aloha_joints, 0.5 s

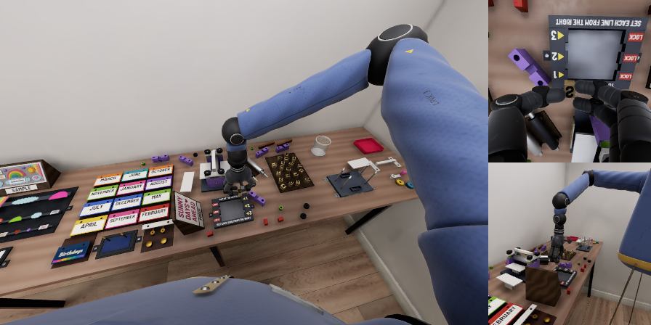R joints 101 5 -117 116 -62 -2 88, 547 112 83, 1 -1 -100, -35 94 -1, 11, tips 0 -18 158, 15 16 160, -15 16 160. Torso joints 816. Base. Camera 135 12 763, 66 12 -74, 18 -98 0
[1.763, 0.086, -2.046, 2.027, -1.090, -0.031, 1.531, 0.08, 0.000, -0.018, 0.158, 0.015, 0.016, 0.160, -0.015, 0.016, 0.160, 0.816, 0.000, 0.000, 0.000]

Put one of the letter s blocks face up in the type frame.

[1.756, 0.079, -2.053, 2.031, -1.075, -0.036, 1.519, 0.00, 0.000, -0.015, 0.157, 0.015, 0.014, 0.159, -0.015, 0.014, 0.159, 0.817, 0.000, 0.000, 0.000]
